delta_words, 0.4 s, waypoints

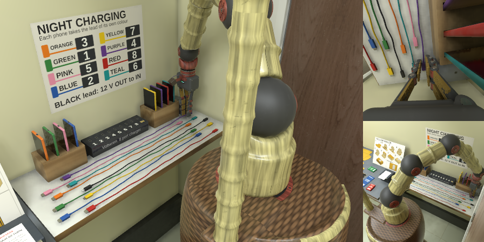R 27 665 1210, -1 100 1, -64 -2 77, 11. Base. Camera 695, 0 51 86, 100 0 0

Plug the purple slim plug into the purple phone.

R right 6 up 167 near 7 tipaway 0 close 2 B500500500
